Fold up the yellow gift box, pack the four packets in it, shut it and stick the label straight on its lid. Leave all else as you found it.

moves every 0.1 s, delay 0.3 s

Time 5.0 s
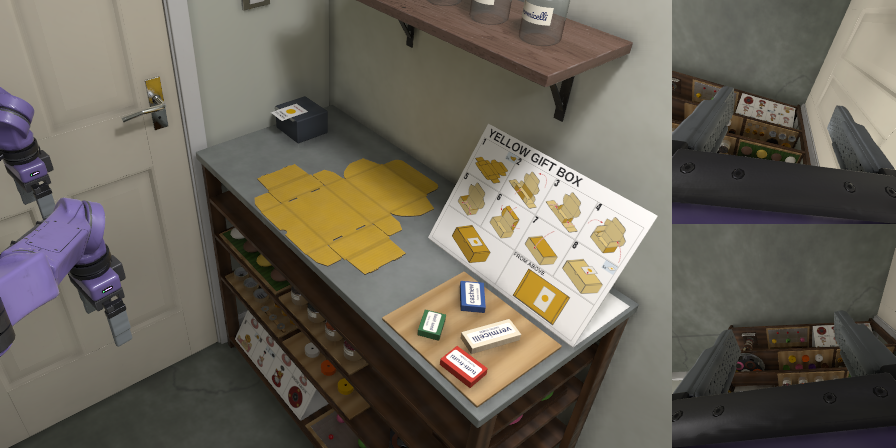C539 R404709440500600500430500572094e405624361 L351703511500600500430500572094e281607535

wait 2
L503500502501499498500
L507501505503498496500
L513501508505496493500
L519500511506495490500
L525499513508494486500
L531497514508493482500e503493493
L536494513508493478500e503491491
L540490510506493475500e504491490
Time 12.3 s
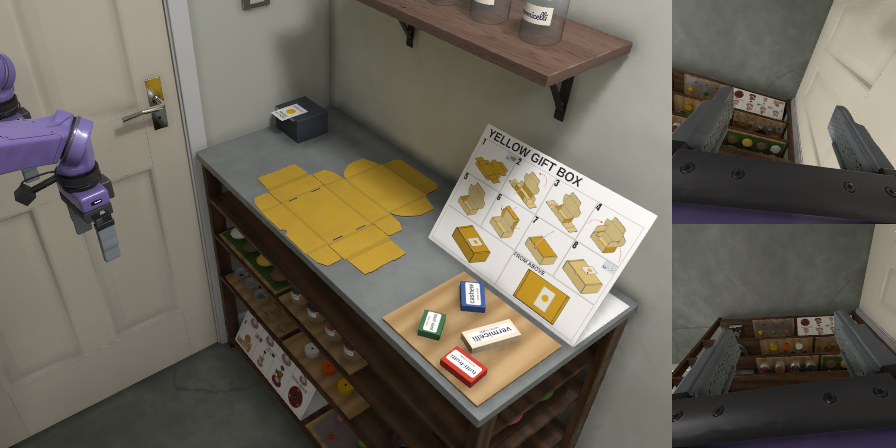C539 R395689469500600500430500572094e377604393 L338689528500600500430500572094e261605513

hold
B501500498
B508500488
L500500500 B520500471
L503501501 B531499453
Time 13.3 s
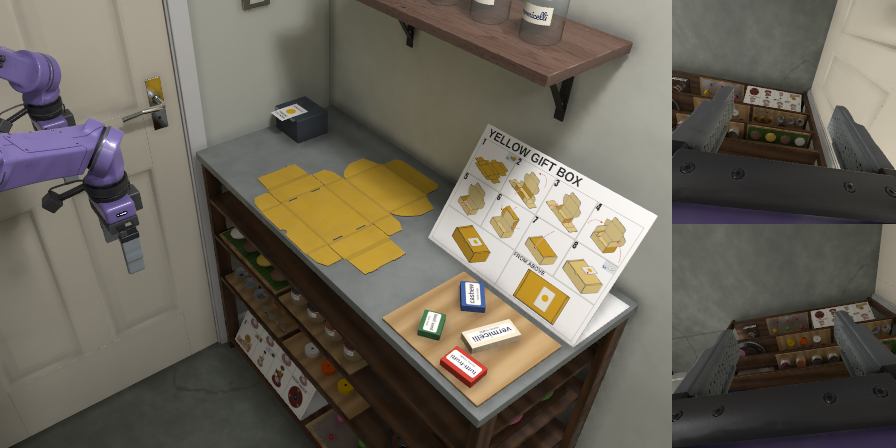C539 R412689462500600500442500581094e381606390 L364690529500600499442500581094e281606523

R496497500 B508500489
R496498501 L495499500 B507500501
B515500505
B525500505
B535500506
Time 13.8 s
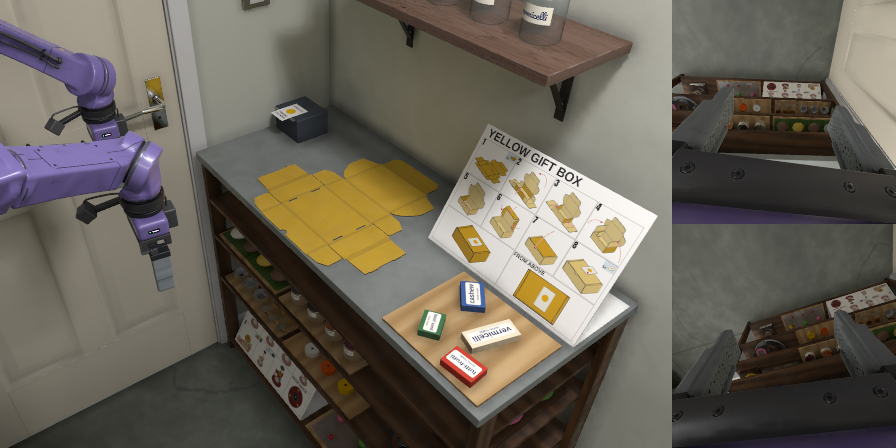C539 R425690455500600500452500588094e386606386 L385689527499600500452500588094e306606533

B544500508
B551500509
B557500510
B562500511
B566501512
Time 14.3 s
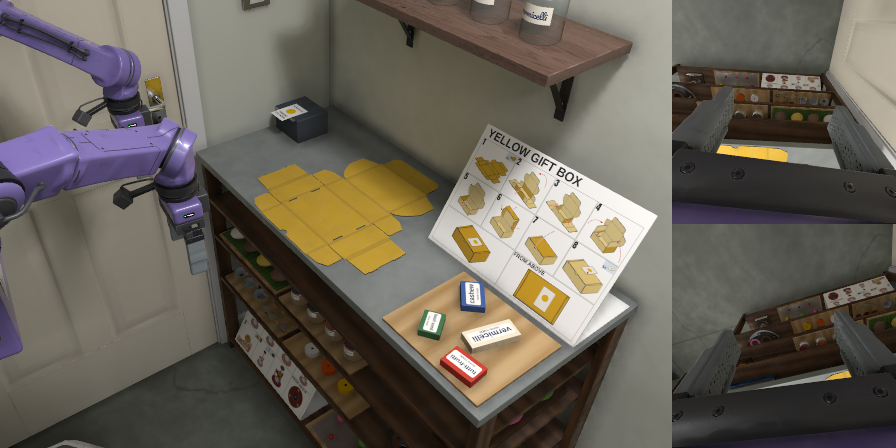C539 R439690466500600500450500587094e400606395 L398689537500600500450500587094e317606540

B568501512
B569500510
B569500510
B567501512
B564501512
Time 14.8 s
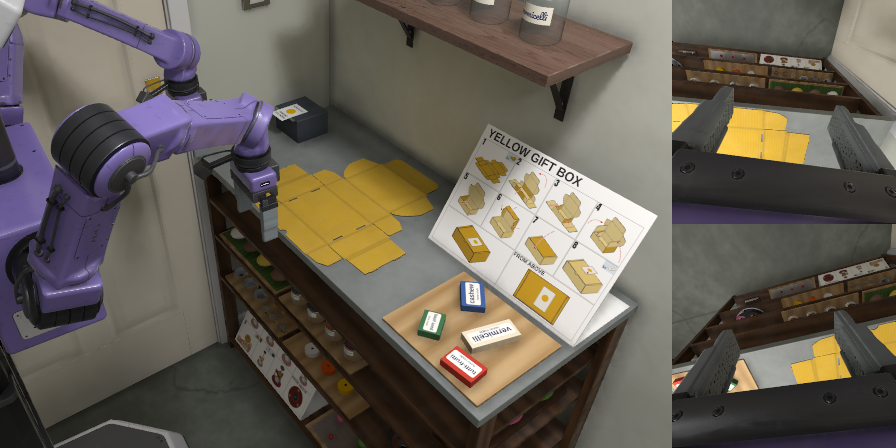C539 R468690489500600500446500584094e431606416 L424690558500600500446500584094e342606557

B559500509
B553500508
B545500508
B537500507
B528500505
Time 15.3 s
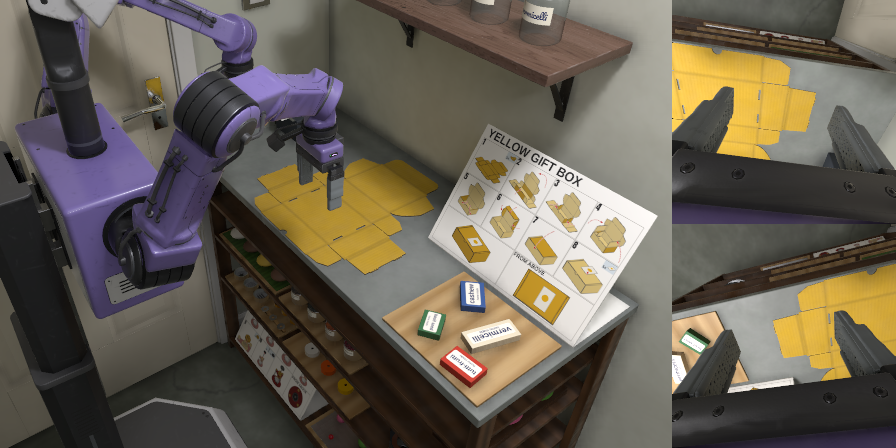C539 R496690512500600500444500583094e462606438 L450690580500600499443500582094e368606576

B519500504
B510500502
hold
hold
hold
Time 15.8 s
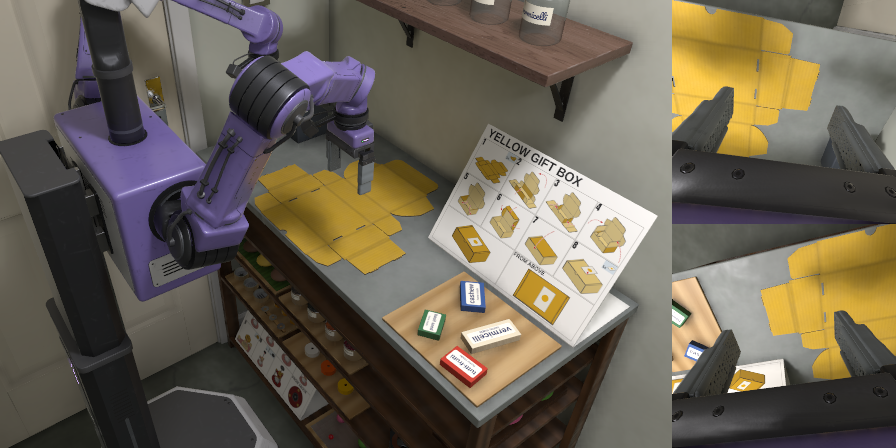C539 R509690524500600500442500581094e478606450 L461690591500600499442500581094e381606586

hold
hold
hold
hold
hold
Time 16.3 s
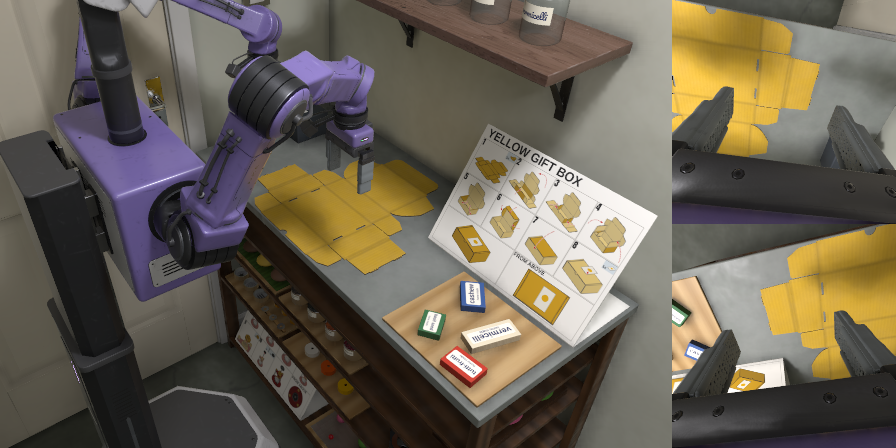C539 R509689523500600500442500581094e479606451 L460689590500600500442500581094e382606586

R507511505500500500460 L506511506500500500460
R516523512500500500460 L513523514500500500460
R526538520500499500460 L522538523500499500460
R533547525500499500460 L528547529500499500460
R536552527500499500460 L531552531500499500460
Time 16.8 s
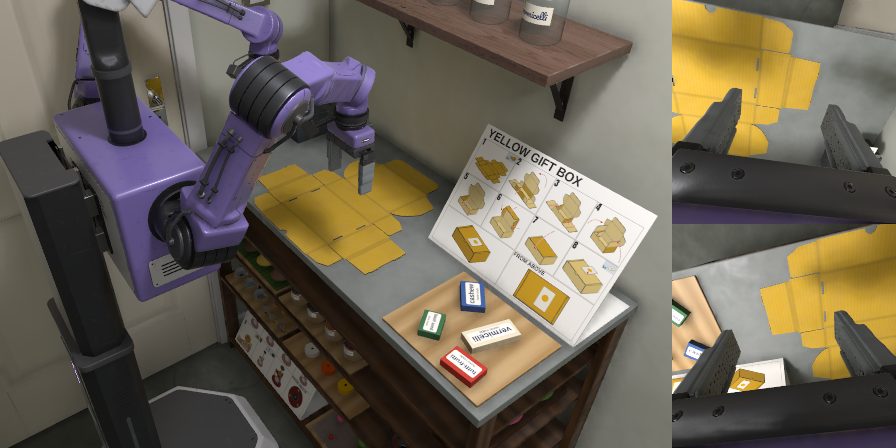C539 R509691524500600500442500581080e479606451 L461691591500600500442500581064e382606587

R537553527501499500463e534531540 L531553532e543529521
R537554528e533536539 L531554532e542533521
R537554528e531540538 L531554532e541537520
R537554528e528543538 L531555532501499499500e540540518
R536553527e525545536 L531553532
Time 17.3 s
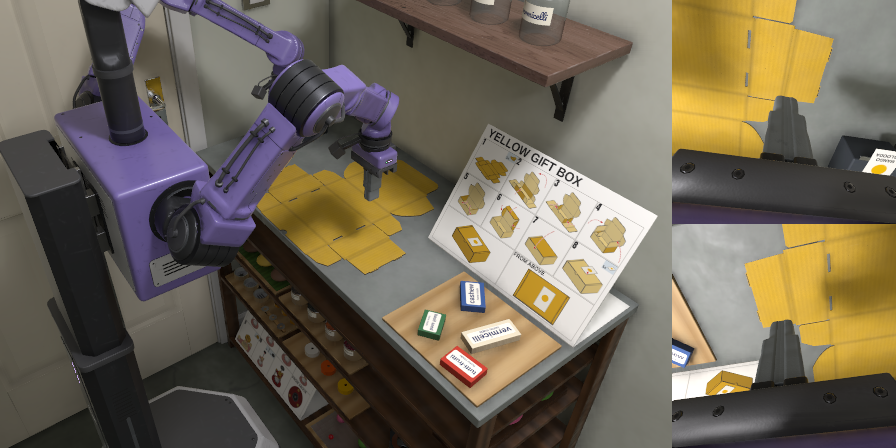C539 R523710534499600499441500581000e491614466 L473710603499600499441500581000e398614593

R532547523501499499500e520543530 L527546528
R525537519e515537523 L521537522
R516523512 L513523513
hold
L502503502
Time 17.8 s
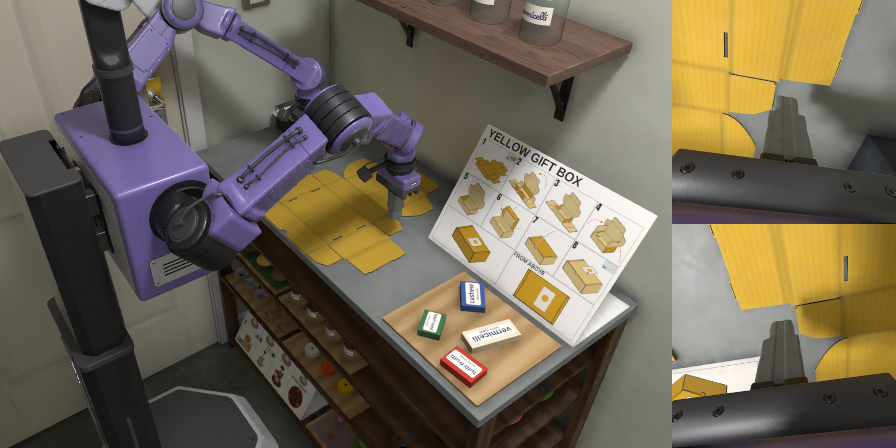C539 R537731545499600500440500580000e502631481 L485731615499600499440500580000e414630601

R500500500500500499500
R500500500
hold
hold
R500510500 L501510500
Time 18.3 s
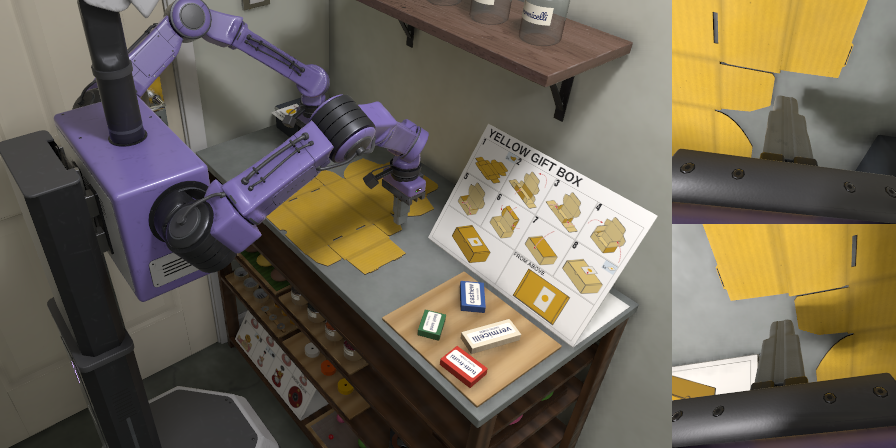C539 R540735547500600500440500580000e504637484 L487735618500600500440500580000e418635602

R501521500 L501520501
R501528501 L501528501
R502529501 L502529502
R501524501 L501524501
R500518500 L500518500
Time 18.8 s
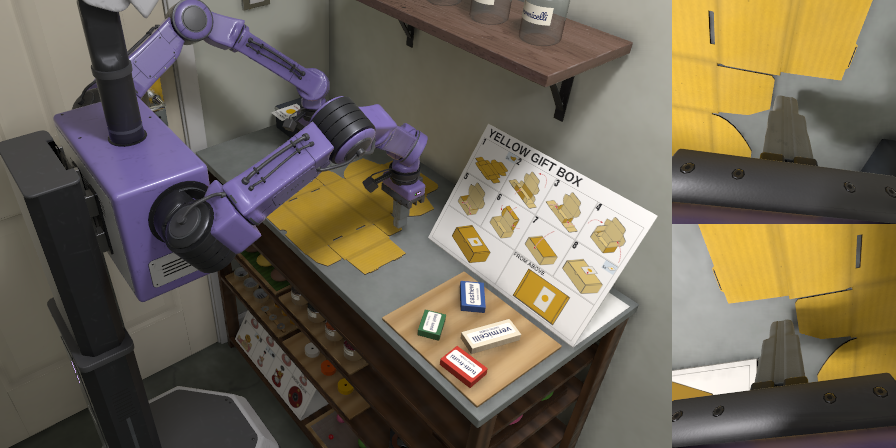C539 R540739547500600500440500580000e504638485 L487739618500600500440500580000e419637602

R499510500
hold
hold
L500501500
hold
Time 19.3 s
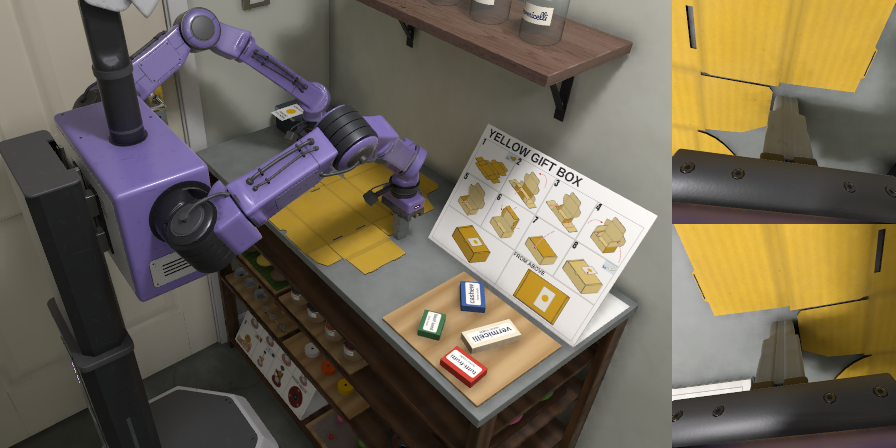C539 R541747547500600500440500580000e506644488 L488747618500600500440500580000e422642602

hold
R497501504 L503500496
R495500507 L506500493
R494499508 L506498493
R496496505 L504496496
R496492505 L503491496
R496487505 L503487495
R494483507 L505483493
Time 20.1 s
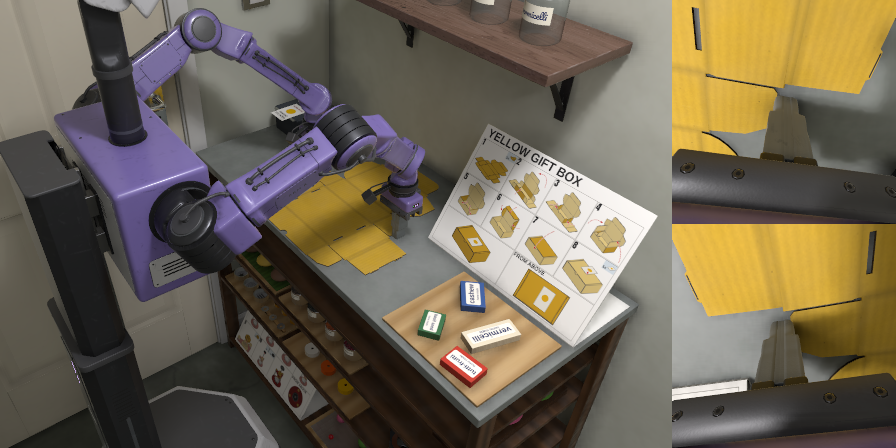C539 R540747548500600500440501580000e505644489 L488747617500600500440500580000e423642602

R493481509 L506481491
R492482510 L507482489
R492486510 L507486490
R497497503 L502497497
R503509495 L496509505
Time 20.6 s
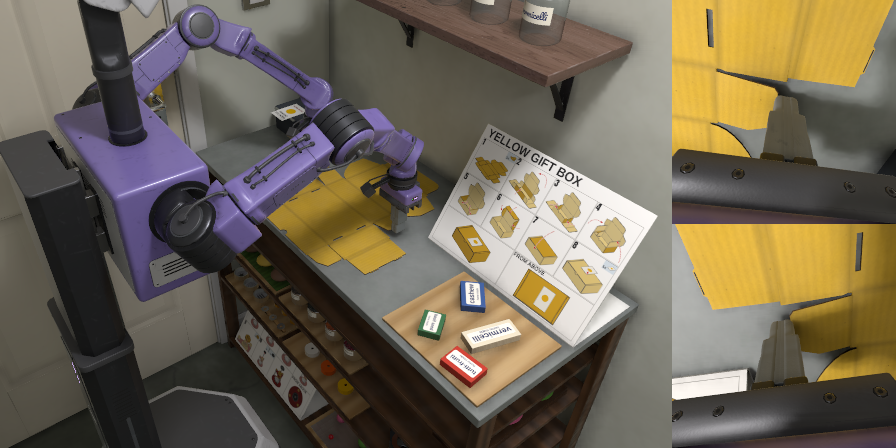C539 R539742549501600499440502580000e504641489 L489742616499600501440499580000e422639600

R507519491 L493519509
R507523491e510513495 L493524509
R504520495 L496520505
R500513499 L500513501
R497505503 L503504496
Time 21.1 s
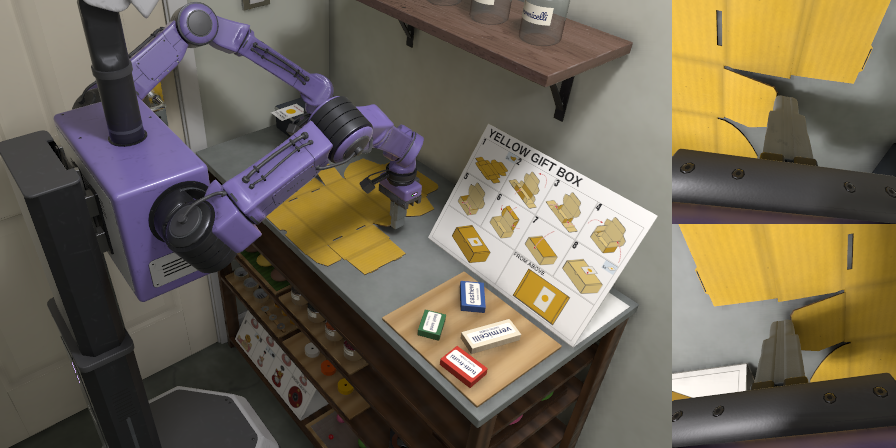C539 R539741549501600500440501580000e504640489 L489741616500600500440500580000e422639600

R496498506 L504498494
R495491507501500501500 L505491493499500499500e498497500
R493486508502500501500 L506486492498500498500e495495502
R491482511504500503500 L508482489496500497500
R489480514506500505500 L510480486494500496500
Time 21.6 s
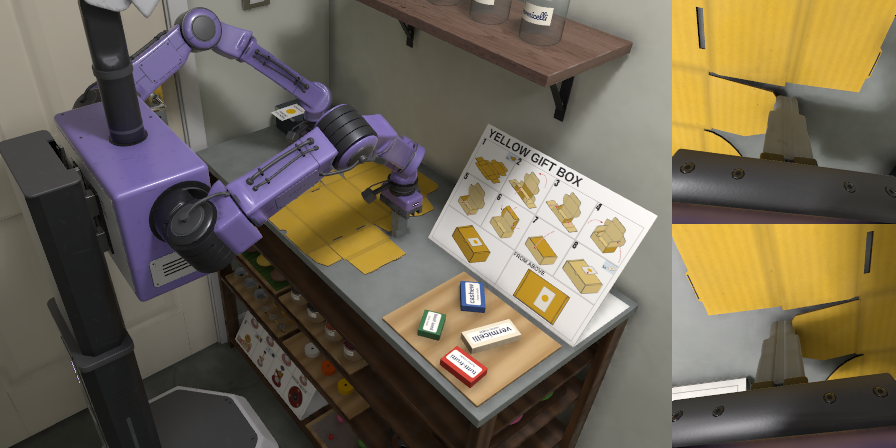C539 R540746549500600500440500580000e505644489 L489746617500600500440500580000e423641601

R486481517507500506500 L513481482493500495500
R484483521508500506500 L515483479492500494500
R480488526508500506500 L519488474492500494500
R479493529508500506500 L522493472492500494500
R478499529508500507500 L522499471491500493500
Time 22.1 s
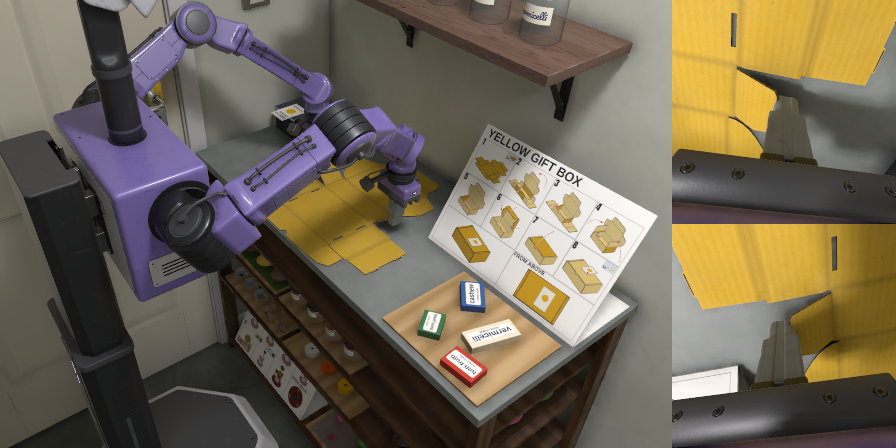C539 R537739552497600505440494580000e505640487 L491739613504600495440506580000e420639602

R480505526509500507500 L520505473491500493500
R483511522510500507500 L517511478490500493500
R486515519510500507500 L514515482490500493500
R489517515509500506500 L511517486492500493500
R492517511506500505500 L508517489494500495500
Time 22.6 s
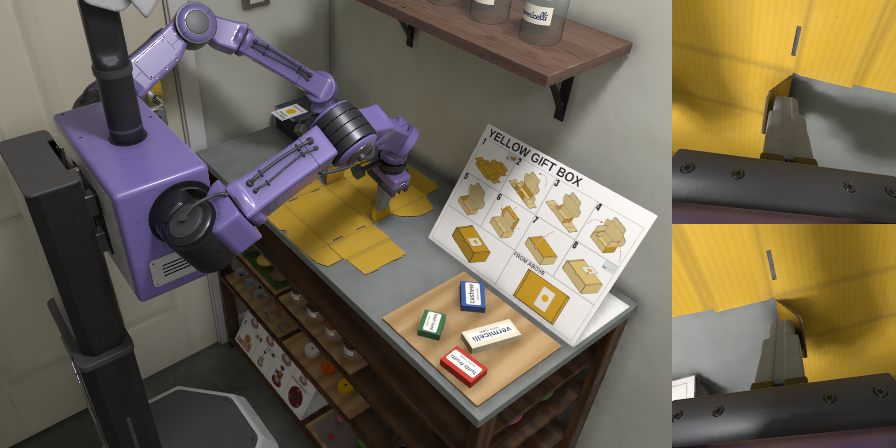C539 R529736563488598516442480579000e505642488 L499736602512598484441520578000e421640602

R494515507501500500500 L505515492500500500500
R496513504495500496500 L503513495505500504500
L502509497506500504500
R499502501496500497500 L501502499
R500488500 L500488500
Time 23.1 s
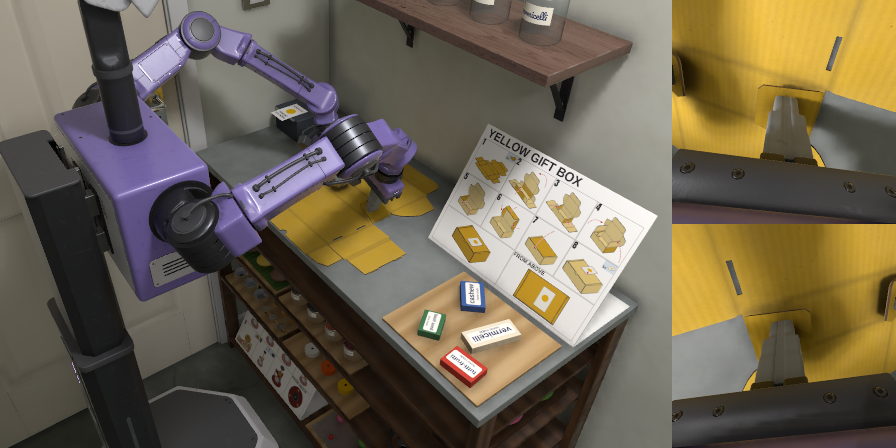C539 R524743569481595526443468576000e508648488 L504743596519595474443532576000e422646605

R500474500 L500473500e492486500
R500460499e498480489 L499460500e488480500
R499453497 L496453500e485476500
R498460489499500499500 L489460500501500501500e483474499
R495471479497500498500 L478472501503500503500e481474499
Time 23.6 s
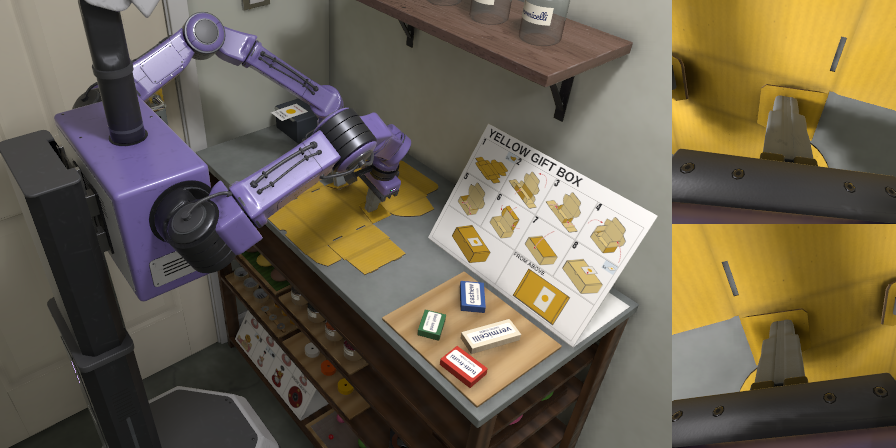C539 R524742570485597521442474577000e505646491 L504742596516597479442526577000e424644602

R491485464495500497500 L463485502505500504500
R488494451493500496500 L449494503506500505500
R484500441492500495500 L439500502507500506500
R481503435491500494500 L433503500508500507500
R478507434492500494500 L431508496508500507500
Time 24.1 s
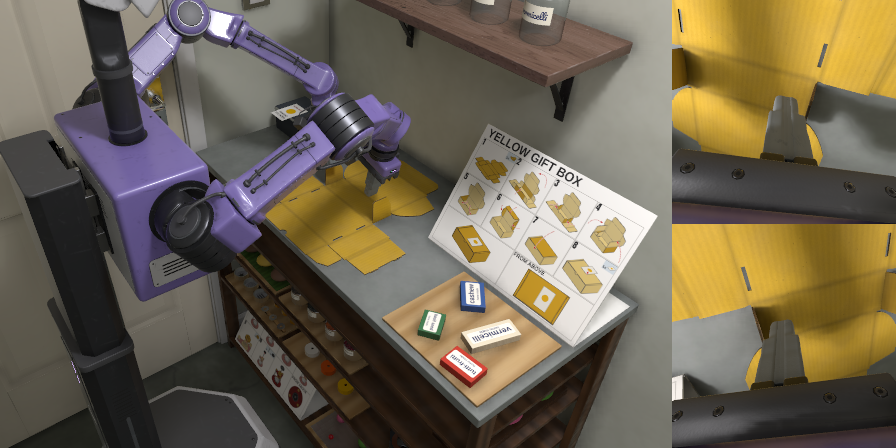C539 R523727564487597519442477578000e503635484 L499727596514597482442523578000e417634601

R475512436492500494500 L432512494508500506500
R472516439492500495500e482476482 L434516490507500506500e478476487
R471519442493499496500e482480488 L437518489506500505500
R474517451494500497500e484484493 L445517489505500505500
R479514461495500497500e485487498 L457514491504500504500
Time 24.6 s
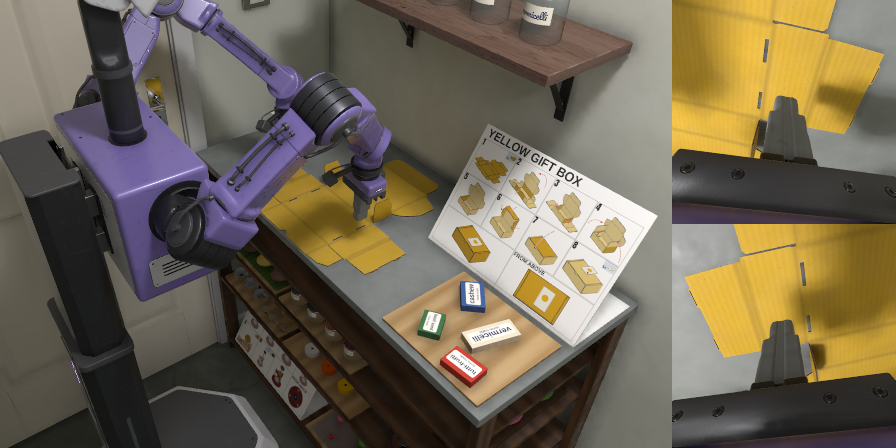C539 R515729539495599509441490580000e497621473 L473729596506600493440510580000e405621598

R487509476e490492501 L473509494
L486505497
R498502496
hold
hold
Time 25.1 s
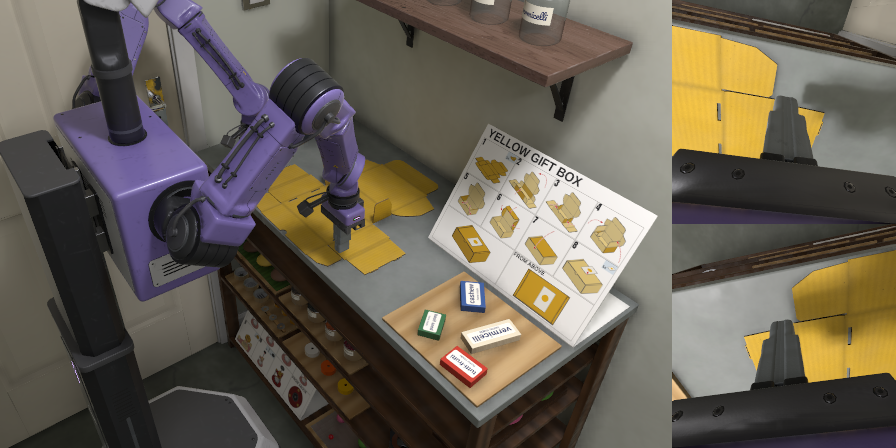C539 R505735520500600501440499580000e490614470 L452735592501600500440501580000e400614593

hold
R499510500 L500510498
R498520501 L501520498
R498527501 L501527498
R498527502 L501527499
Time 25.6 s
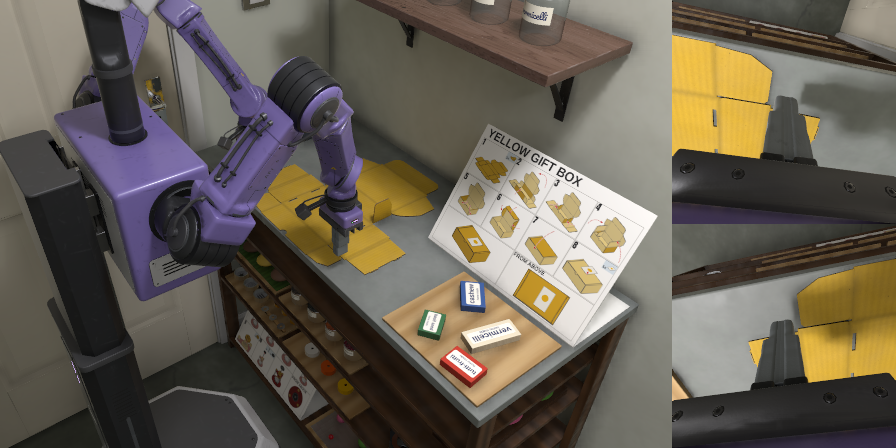C539 R505736519500600500440500580000e490614470 L451736592500600500440500580000e400614593

R498522501 L500522499
R498517501 L500516498
R496510503 L502510495
R495504506 L505505492
R495499506 L505500493
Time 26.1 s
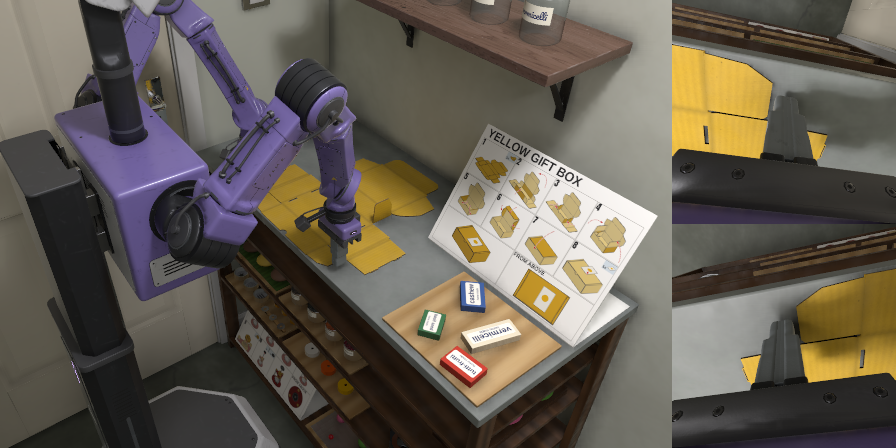C539 R504745520500600500440500580000e492618477 L451745591500600500440500580000e407618592

R497496505 L504496496
R497492504 L503491496
R497487505 L504487495
R495483507 L505483493
R494481508 L506481492
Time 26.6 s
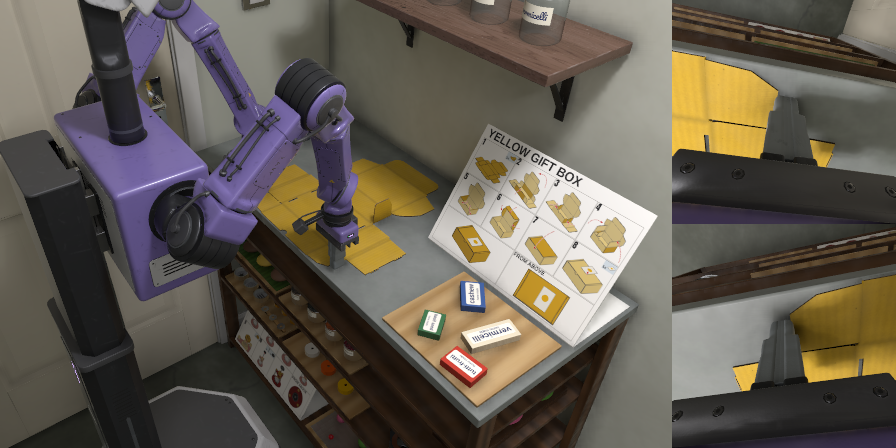C539 R503747521500600500440501580000e492619480 L452747589500600500440499580000e411619591

R492483510 L507482490
R493487509 L507486491
R498497503 L502497498
R504508495 L496509506
R507518491 L493519510
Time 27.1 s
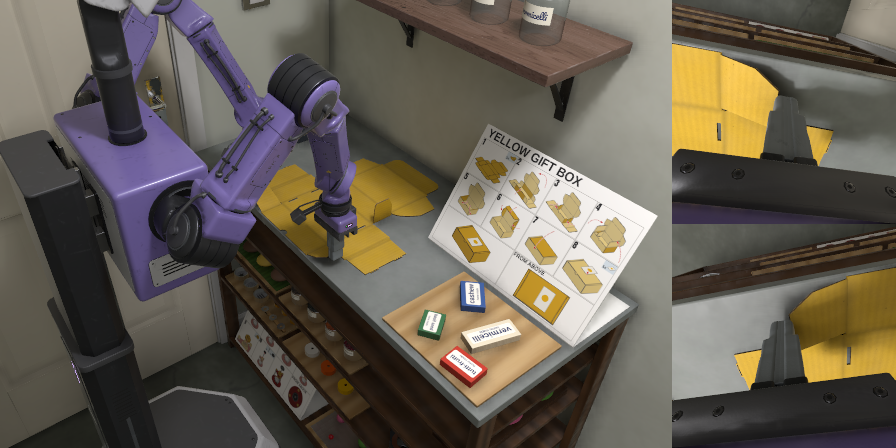C539 R502740522501600499440501580000e489616478 L453740588499600501440499580000e407615589

R507523491e513512504 L493523510
R504519495 L496519505
R500513499 L500512500
R497505503 L503504496
R495498505 L504498494
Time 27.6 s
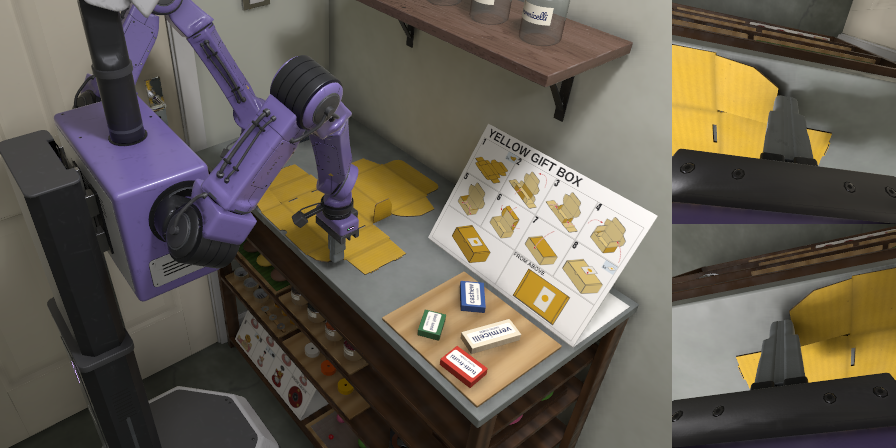C539 R503743521500600500440500580000e491617477 L452743590500600500440500580000e408617591

R494491507501500501500 L505492493e495498501
R494486508502500501500 L506487492498500499500e489496503
R492482511504500503500 L508482489496500497500e483495507
R490480514506500504500 L510480486494500495500
R487481518507500506500 L513480483493500494500
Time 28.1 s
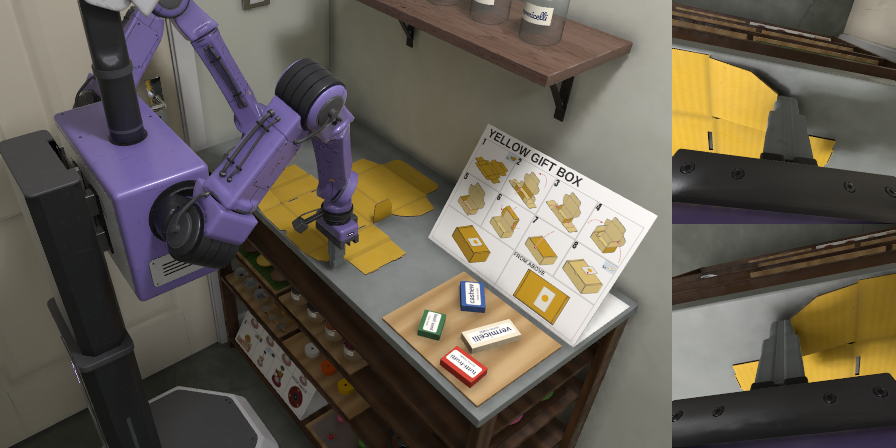C539 R503745521500600500440500580000e492619479 L452745589500600500440500580000e410618591

R485483521508500506500 L515483479492500494500
R481488526508500506500 L520488474491500494500
R479493530508500506500 L522493472492500494500
R478499530509500506500 L522498472491500493500
R480505526510500507500 L519505473491500493500
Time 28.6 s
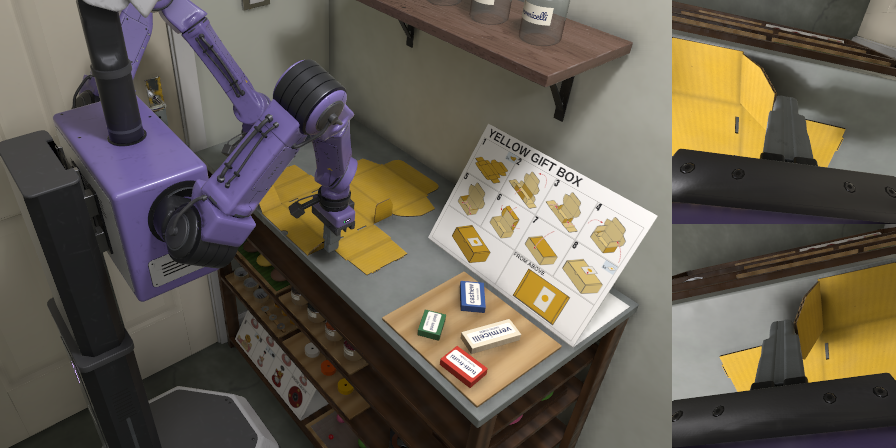C539 R499737526495600507441491580000e492617472 L456737584505600493440508580000e403616594

R483510522510500507500 L517511477490500493500
R486514519510500508500 L514515481490500493500
R489516515509500507500 L511517486491500493500
R492517512 L508517490
R494515507501500500500 L506515492500500499500
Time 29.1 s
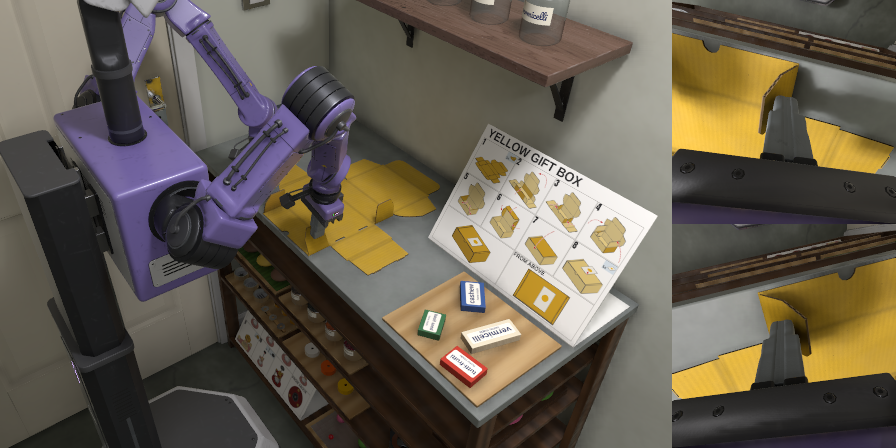C539 R491738537486597519442477578000e496620473 L464737573514597481442523578000e404619597

R496513505496500496500 L504513495505500503500
R498509502494500496500 L502509497506500504500
R499503501496500497500 L500502498
R500489500 L500489500
R500475500e497488483 L499475500e481489503
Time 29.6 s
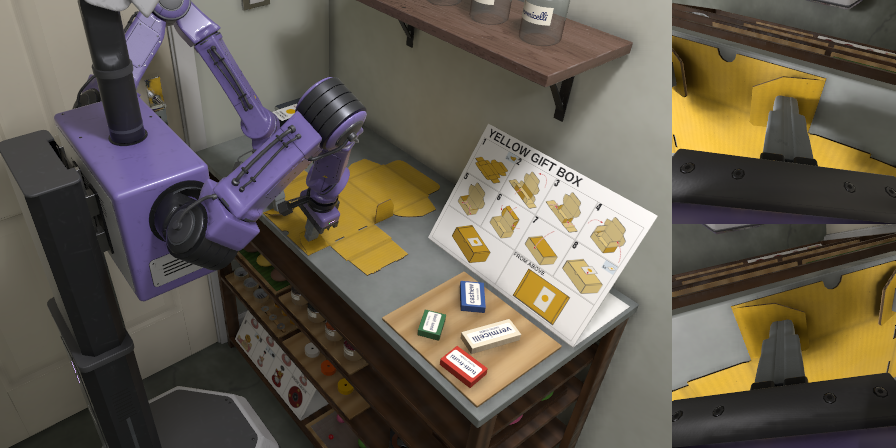C539 R487744542482595524443470576000e499625477 L467744569518595476443530576000e410624599

R500461499 L500461501e471485505
R501454498 L499454502e466483504
R508460495499500499500 L498460508501500501500
R516470492497500498500 L497471517502500502500
R531484486495500497500 L495484533504500504500
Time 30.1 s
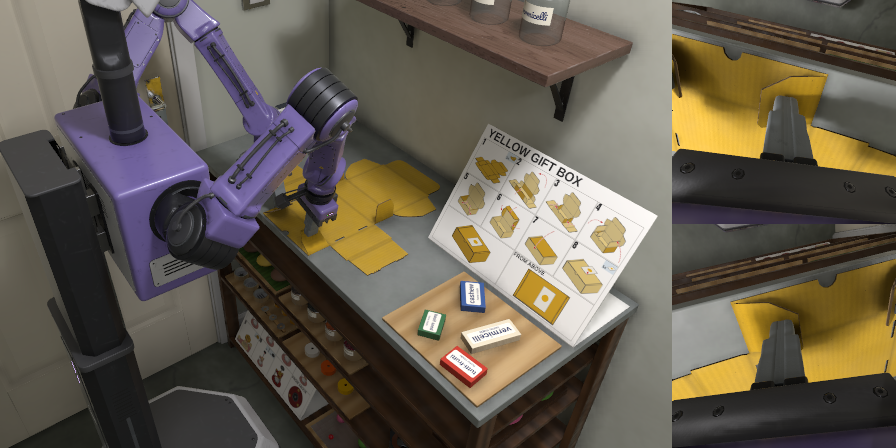C539 R487738542485597521442474577000e496621476 L468738569516597480442526577000e408621596

R544493481493500496500 L494493548506500505500
R553500476492500494500 L491500558508500507500
R558503472491500493500 L490503564509500507500
R560507471491500493500 L488507565509500507500e497507510
R559511470492500494500 L488511565508500506500e498510513
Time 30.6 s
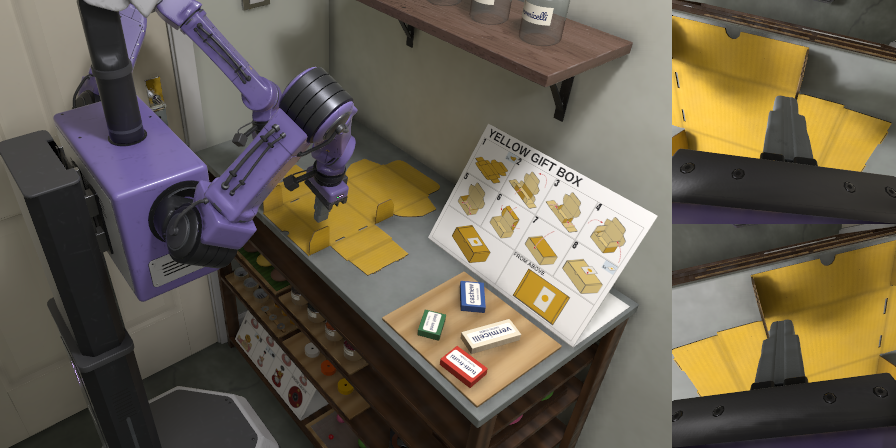C539 R495727538488598517441479578000e495617467 L466727577513598483441521578000e398617598

R558516470493500495500 L487516564508500505500e500513514
R555519470493500495500 L487519561507500505500
R547519473494500496500 L488519552506500504500
R536516478496500496500e512513498 L490516541504500503500
R522510486 L493510526503500502500
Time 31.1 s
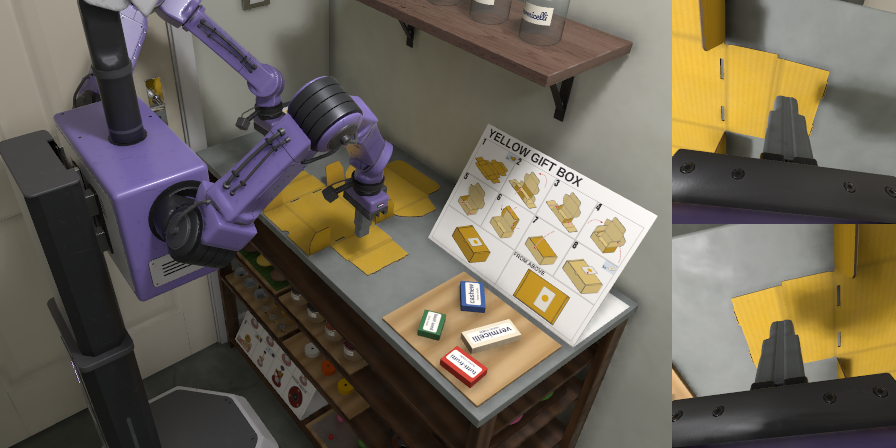C539 R519730527496600506440493580000e498620464 L462730603505600494440508580000e396620602

R511505493
hold
hold
hold
hold
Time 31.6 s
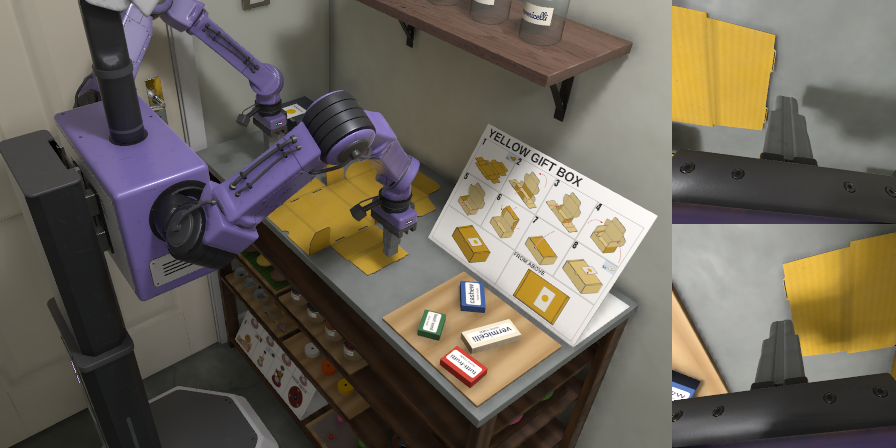C539 R533736519500600501440499580000e503625463 L458736619500600499440501580000e397624606

R503505499 L503506498
R505511498 L505512496
R505521499 L505522495
R502528501 L505528496
R500528501 L502528498
R499523502 L501522499
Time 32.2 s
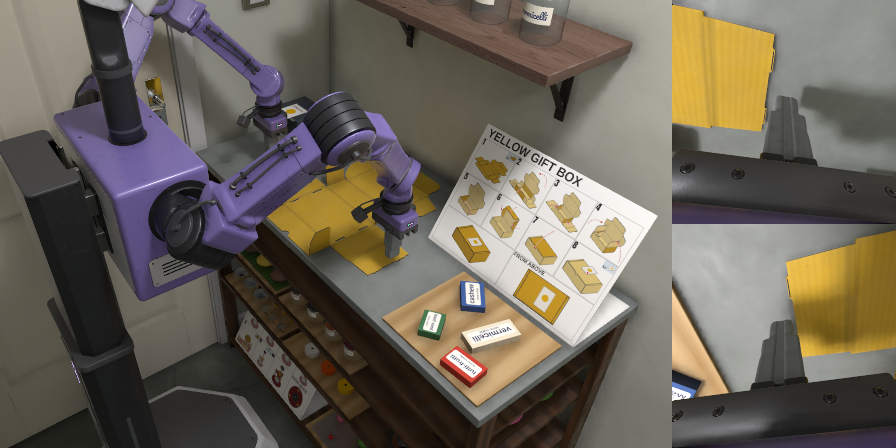C539 R534737518500600500440500580000e504626464 L458737619500600500440500580000e398625606

R497513504 L503513496
R495506506 L505505493
R495500506500500500500 L505500493
R497496504 L503496496
R497492504 L503491496e495497500
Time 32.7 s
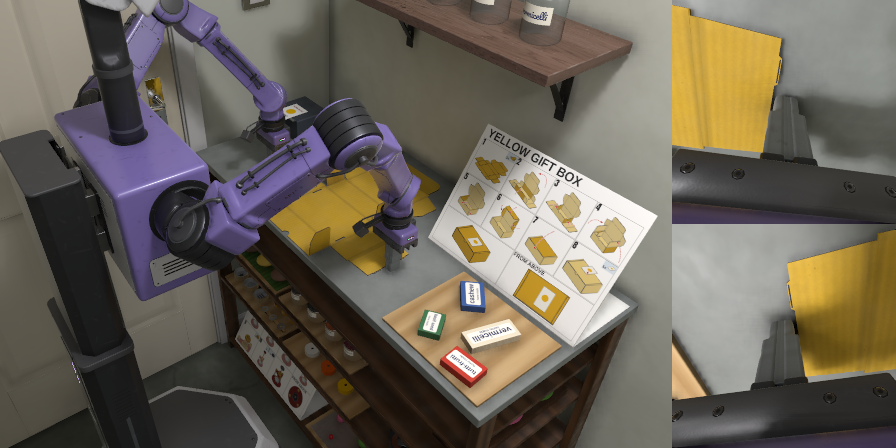C539 R534747519500600500440500580000e506631468 L460747618500600500440500580000e404629607

R496487505 L503487495
R494483507 L504483493
R493481509 L506481491
R492482510 L507482490
R492486509 L507486490
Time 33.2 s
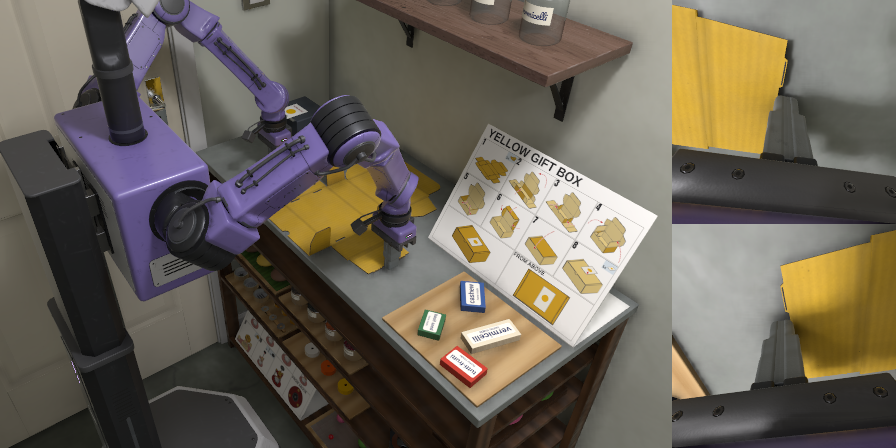C539 R534745520501600499440501580000e505629469 L461745617499600501440499580000e405629606

R497496503 L502497497
R503508496 L496508505
R506518491e510512494 L493518509
R507523491 L493522509
R504519495 L496519505
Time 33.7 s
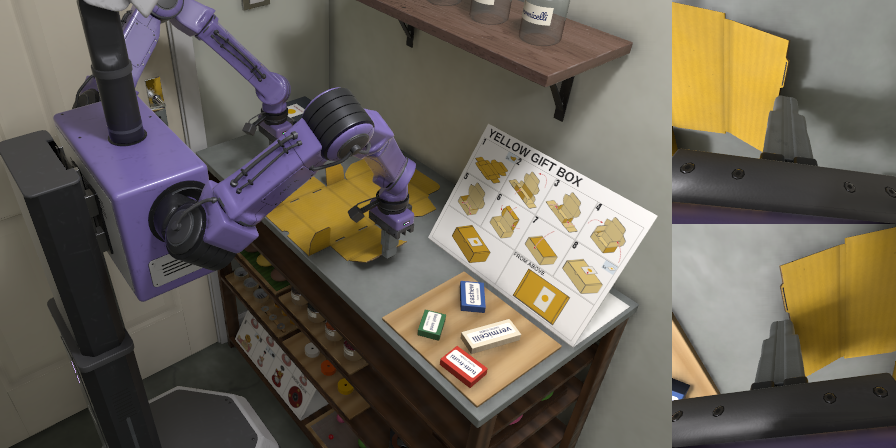C539 R532739522501600499440501580000e503626469 L462739615499600501440499580000e403625604

R500513499 L500513500
R497505503 L502505496
R495498506 L504498494
R495491507 L505492493499500499500
R493486509502500502500 L507486491498500498500
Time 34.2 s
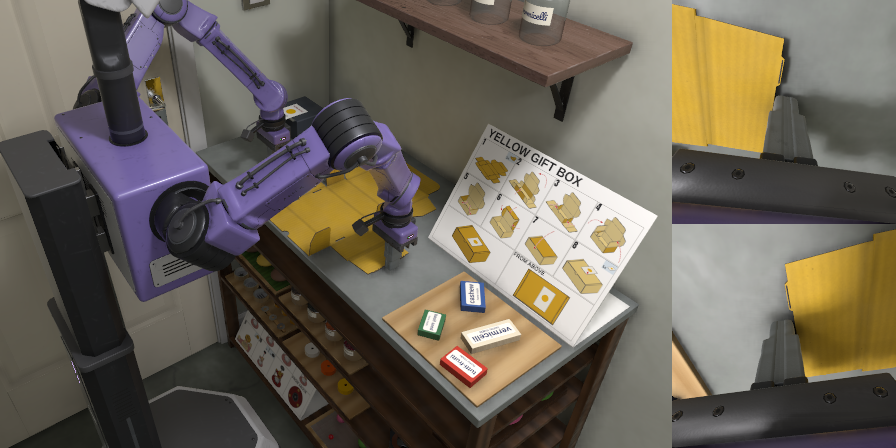C539 R534746519500600500440500580000e506630468 L460746617500600500440500580000e404629607

R491481512504500503500 L509482488496500497500
R488479515507500505500 L511479485494500495500
R485480519508500506500 L514480481492500494500e484499508
R484483522509500506500 L516483478491500494500
R486491519507500505500 L513491482493500495500
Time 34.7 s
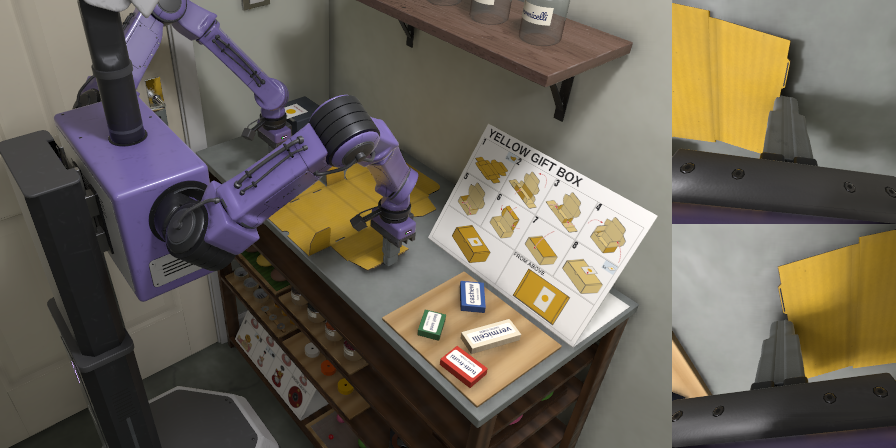C539 R533743521500600500440499580000e505629468 L461743616501600499440501580000e403628606

R491499512
R502505499503500503500 L500505502497500498500
R508510489503500503500 L492509511497500498500
R512514482504500503500e513516479 L486514518497500497500
R514512480504499503500e513516475 L484513520496501497500
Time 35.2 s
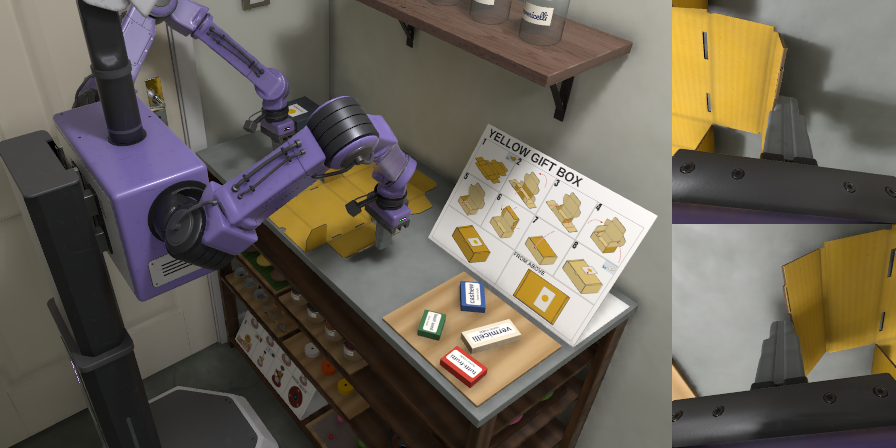C539 R528736527494599509440489579000e505627464 L466736610507599491440511579000e399627608

R513498484503494501500e507509474 L487498517498507497500
R508481488502487499500 L492480511501513498500
R501471491502482497500 L497469503503519498500
R493469493502479496500 L502468495504522498500
R485476494502477496500 L509476486503524498500
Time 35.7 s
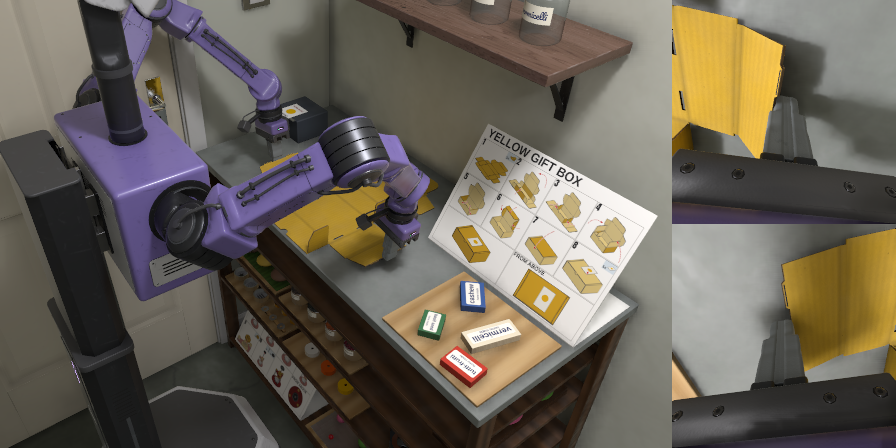C539 R533740521490599513439483578000e509632456 L461740615510599486442517580000e393631613

R479484495503477497500 L516484479503524498500
R473491495503477497500 L520491474503525499500e513501498
R470494495504477497500 L522494471503525499500
R467495495504476497500 L523495470503525498500
R467496495504476497500 L522495469502524498500
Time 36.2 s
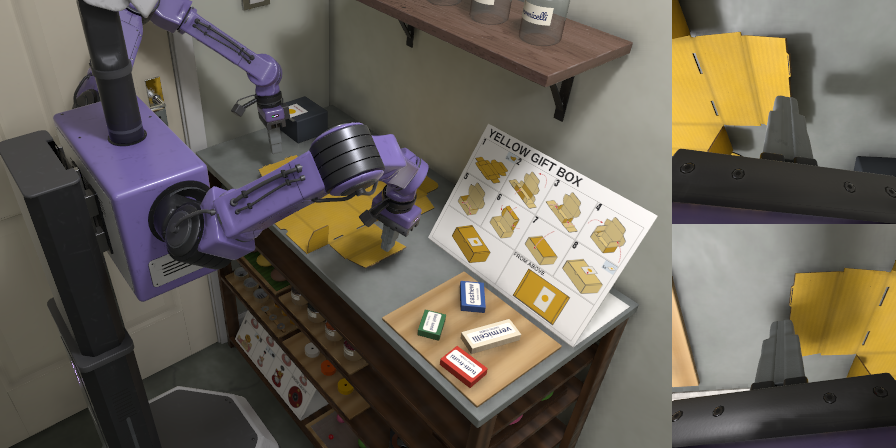C539 R530730518491599514419485557000e506629447 L463729613509599488469515594000e388628612

R467497496504477497500e497503481 L523496469502524498500
R467497497504477497500 L523497469502524498540
R467498499504477498500 L523499469502524498540
R468498501504476498500 L523501469503524498540
R468499503504477498500 L522502470503524498540
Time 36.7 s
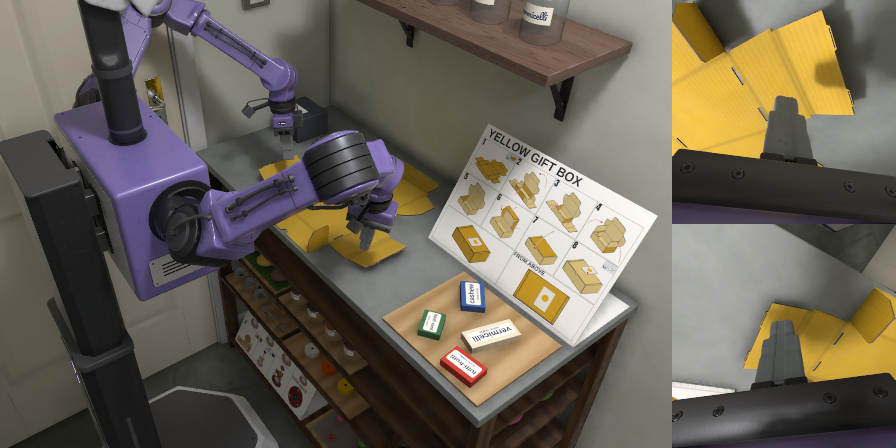C539 R517728516491598516404487526000e504628439 L472727601507599489503511599000e396629610

R468499505504477497500 L523504470503525498531
R469500507504477497500 L522506470502525498500e525511493
R469500508504477497500 L523508470502525498500e525513493
R469501511504476497500 L522509470502524498500e525514492
R469501513505476497500 L522510471503524498500e526514490
